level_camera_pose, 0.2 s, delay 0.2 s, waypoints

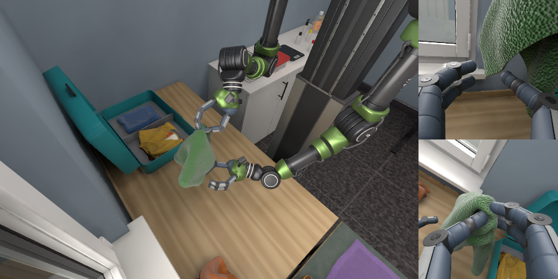R -5 500 461, -65 50 -57, -75 -51 41, 2, tips 0 -8 140, 12 10 144, -12 12 145. L 26 697 398, -91 -14 -40, -41 0 91, 33, tips 0 25 145, 12 -24 146, -12 -25 147. Base. Camera 942, 3 77 64, 100 -3 0
R499625365435550443425449541002t500500500i500500500m500500500 L507674350409486460459500591033t500500500i500500500m500500500 B500500500

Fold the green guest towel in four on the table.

R499625365435551443424450541000t500520487i500482490m500477489 L507674349409486460459500591033i500499501 B500499500
